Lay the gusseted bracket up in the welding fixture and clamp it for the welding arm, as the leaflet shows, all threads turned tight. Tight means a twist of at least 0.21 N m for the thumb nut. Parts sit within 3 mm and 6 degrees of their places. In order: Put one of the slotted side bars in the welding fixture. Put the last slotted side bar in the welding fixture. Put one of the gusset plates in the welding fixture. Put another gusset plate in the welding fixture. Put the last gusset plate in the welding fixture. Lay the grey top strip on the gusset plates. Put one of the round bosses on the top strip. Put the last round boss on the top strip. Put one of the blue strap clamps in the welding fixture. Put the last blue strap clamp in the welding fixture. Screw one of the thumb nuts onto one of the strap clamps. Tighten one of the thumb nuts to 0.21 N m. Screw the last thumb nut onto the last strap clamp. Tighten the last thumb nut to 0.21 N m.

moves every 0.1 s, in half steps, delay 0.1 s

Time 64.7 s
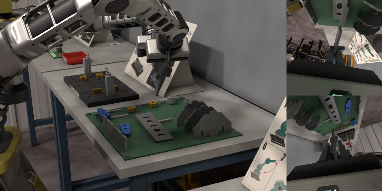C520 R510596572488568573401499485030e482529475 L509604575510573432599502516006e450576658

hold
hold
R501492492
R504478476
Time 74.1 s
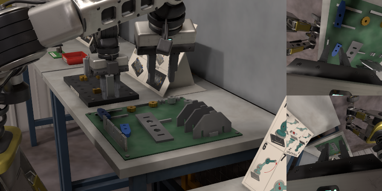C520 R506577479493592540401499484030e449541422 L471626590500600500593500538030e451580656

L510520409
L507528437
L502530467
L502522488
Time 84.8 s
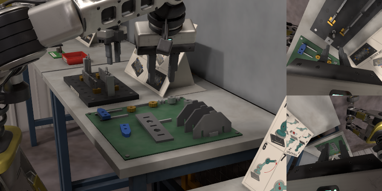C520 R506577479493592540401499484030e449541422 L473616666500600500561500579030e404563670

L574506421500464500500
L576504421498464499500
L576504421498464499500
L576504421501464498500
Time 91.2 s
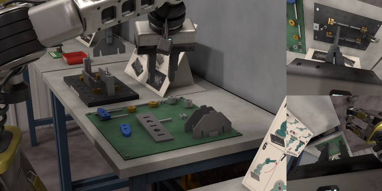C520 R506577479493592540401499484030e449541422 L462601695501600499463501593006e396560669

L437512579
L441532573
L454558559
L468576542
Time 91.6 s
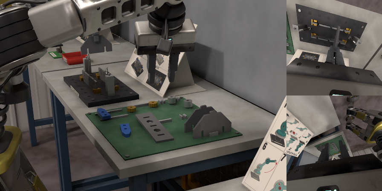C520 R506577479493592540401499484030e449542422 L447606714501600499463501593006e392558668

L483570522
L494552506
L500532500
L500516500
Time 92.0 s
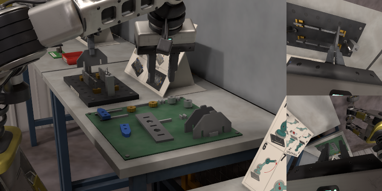C520 R506577479493592540401499484030e449542422 L443621718500600500463500593006e392559668

L500504500
hold
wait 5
L500500500
L502502501
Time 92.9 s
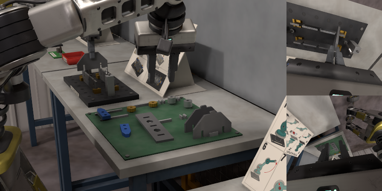C520 R506577479493592540401499484030e449542422 L443622718500600500463500593006e392559668

L502504501
L500506500
L500506500
L500506500
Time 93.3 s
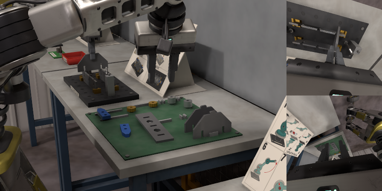C520 R506577479493592540401499484030e449542422 L444623718500600500463500593006e393559668

L500508500
L501508498
L501508498
L500508500
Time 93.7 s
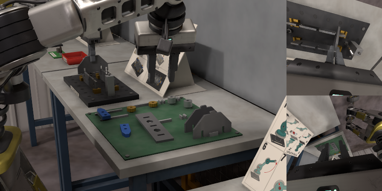C520 R506577479493592540401499484030e449542422 L444626718500600500463500593006e393559668

L500508500
L500506500
L501506498
L498508499
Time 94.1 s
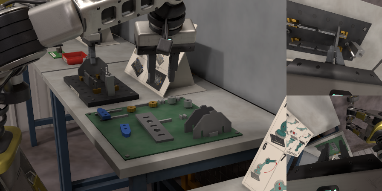C520 R506577479493592540401499484030e449542422 L444628719500600500463500593006e393560668

L500508500
L500508500
L501508498
L500506500
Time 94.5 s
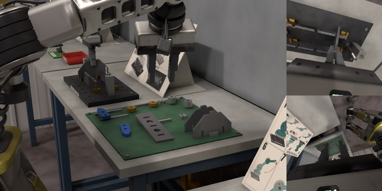C520 R506577479493592540401499484030e449542422 L444631718500600500463500593006e394560669

L500506500
L500508500
L500508500
L500506500
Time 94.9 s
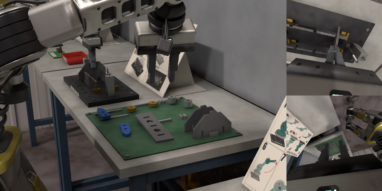C520 R506577479493592540401499484030e449542422 L444633719500600500463500593006e395560669

L500506500
L500508500
L500506500
hold
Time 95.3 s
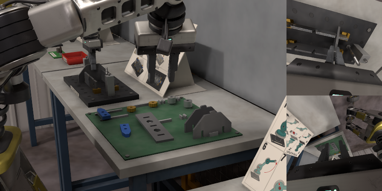C520 R506577479493592540401499484030e449542422 L444635719500600500463500593006e395560669

hold
L500498500
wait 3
L500500500500500500524
hold
hold
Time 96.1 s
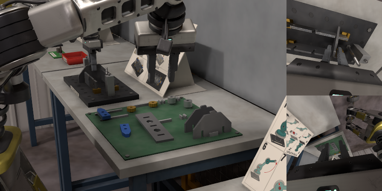C520 R506577479493592540401499484030e449542422 L444635719500600500463500593030e395560669

hold
L500492500
L500470500
L504450493
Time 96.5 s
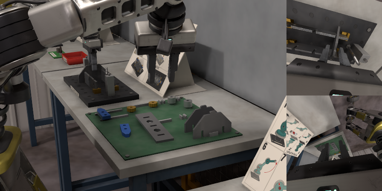C520 R506577479493592540401499484030e449542422 L444632719500600500463500593030e394560669

L517438474
L534442452
L550466434
L561490421
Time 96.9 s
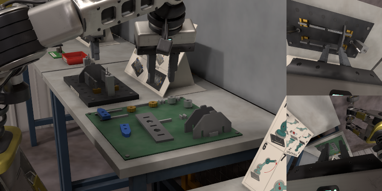C520 R506577479493592540401499484030e449542422 L451621709501600500463500593030e392558668

L563500413
L563500413
L563500415
L563502415
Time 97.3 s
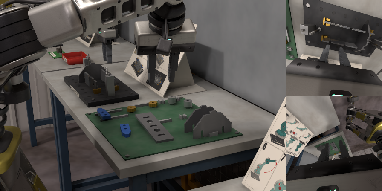C520 R506577479493592540401499484030e449542422 L465620690500600500463500593030e396559669

L563500415
L563498415
L563500415
L565500414
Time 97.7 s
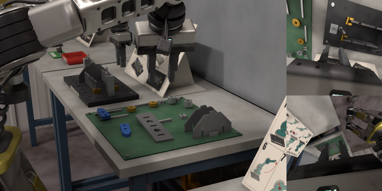C520 R506577479493592540401499484030e449542422 L479621671500600500463500593030e407565670

L565500416
L563500415e573528494
L563500415e580522488
L563498415
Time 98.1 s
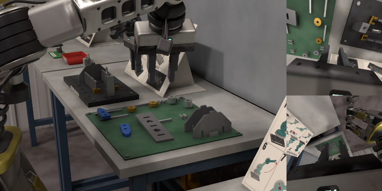C520 R506577479493592540401499484030e449541422 L493620652500600500463500593030e424571669

L563500415
L563500415
L563500415
L563500415
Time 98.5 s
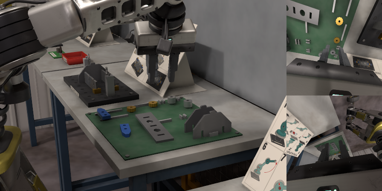C520 R506577479493592540401499484030e449541422 L506620635500600500463500593030e438575664

L563500415
L565500416
L563500415
L563498413
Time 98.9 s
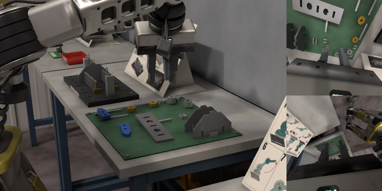C520 R506577479493592540401499484030e449541422 L522620614500600500463500593030e460578649

L563500415
L563500415
L563500415
L556506423
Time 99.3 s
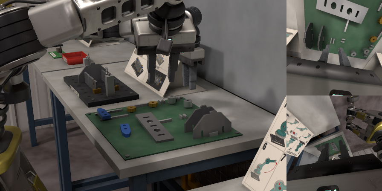C520 R506577479493592540401499484030e449541422 L536620594499600500463500593030e475577630

L540518446
L524526470
L509522490
L503514499
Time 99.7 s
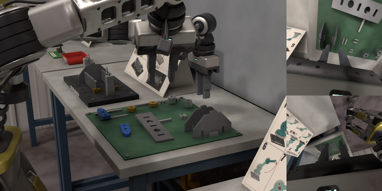C520 R506577479493592540401499484030e449541422 L542625586500600500463500593030e479577621

hold
hold
hold
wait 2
L500520500
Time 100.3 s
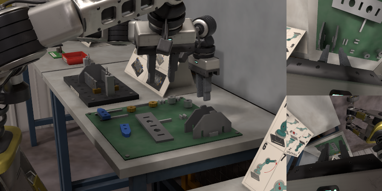C520 R506577479493592540401499484030e449541422 L542625586500600500463500593030e479578621

L500542500
L500554500
L500552500
L500538500
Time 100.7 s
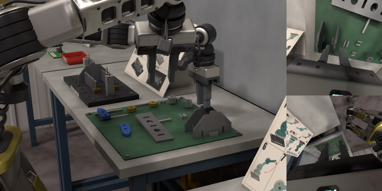C520 R506577479493592540401499484030e449541422 L542634586500600500463500593030e478582620

L500522500
hold
L500502500
hold
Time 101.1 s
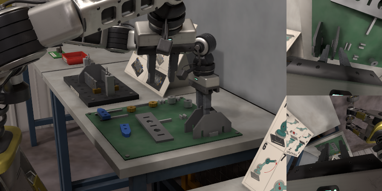C520 R506577479493592540401499484030e449541422 L542639586500600500463500593030e478584620

hold
L500500500500500500470
hold
hold
hold
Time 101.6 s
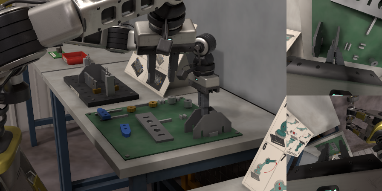C520 R506577479493592540401499484030e449541422 L542639587500600500462500593006e478584620

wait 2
L499476502
L494454506
L476442530
L453446556
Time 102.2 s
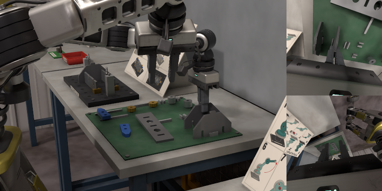C520 R506577479493592540401499484030e449541422 L541632588500600500463500593006e476581625

L439458573
L435468578
L433474579
L431474579
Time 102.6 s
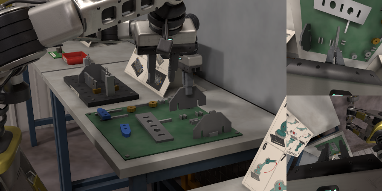C520 R506577479493591540401499484030e449541422 L529625602501600500463501593006e468580639

L431474579
L433474579
L433474579
L433474579
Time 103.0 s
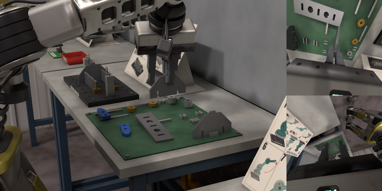C520 R506577479493591540401499484030e449541422 L512619621501600500463501593006e449577658

L433474579
L433474579
L433474579
L435472580
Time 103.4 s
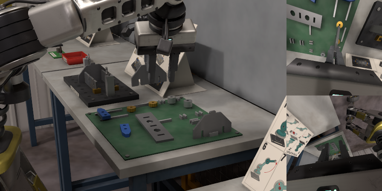C520 R506577479493591540401499484030e449541422 L499614637500600499463501593006e435573666

L435474578
L433474577
L433474579
L433474579
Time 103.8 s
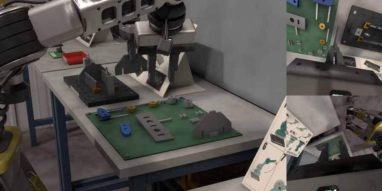C520 R506577479493592540401499484030e449541422 L485609654500600499463501593006e415567670

L433478577
L433484577
L433498579e440480489
L436514576e447484487
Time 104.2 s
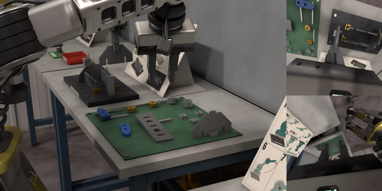C520 R506577479493592540401499484030e449542422 L468604674500600499463501593006e395560669

L446540565e456488488
L457562549
L476564530
L490552512
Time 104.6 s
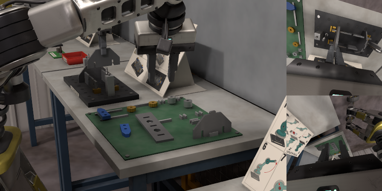C520 R506577479493592540401499484030e449542422 L457615687500600499463501593006e387557667

L497532501
L499516497
hold
hold
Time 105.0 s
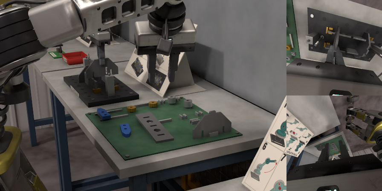C520 R506577479493592540401499484030e449542422 L456622688500600500463500593006e388557667

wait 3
L500498500
hold
hold
L502500501
L502502501
L500504500
L500506500
